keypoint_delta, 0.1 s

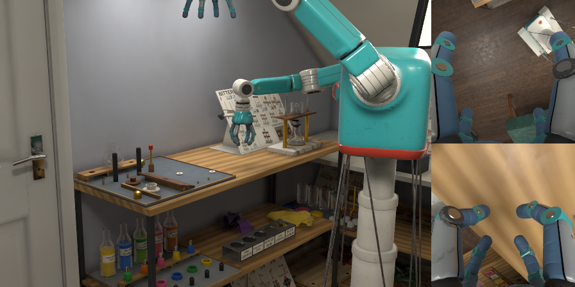R 107 531 2204, -1 100 0, 54 1 84, 46, tips 0 -30 123, 30 0 123, 0 30 123, -30 0 123. L -19 28 1693, 0 100 0, 30 0 95, 126, tips 0 73 123, 73 0 123, 0 -73 123, -73 0 123. Base. Camera 1493, 0 24 97, 100 0 0

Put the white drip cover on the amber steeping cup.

R501500500502499504497499496t500500500i500500500m500500500r500500500 L500500500501500500501500500m500500500 B507499514
